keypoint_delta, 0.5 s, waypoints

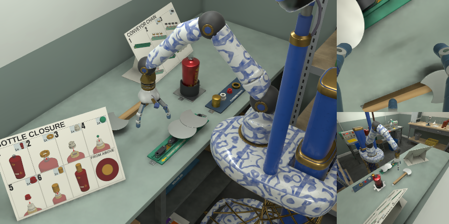R -79 1153 1369, 2 100 -1, -99 2 12, 142, tips 0 -80 147, 68 39 147, -68 39 147. Base. Camera 1253, 0 64 77, 100 0 0

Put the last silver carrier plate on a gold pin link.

R337523531497503500497498498t500500500i500500500m499500500
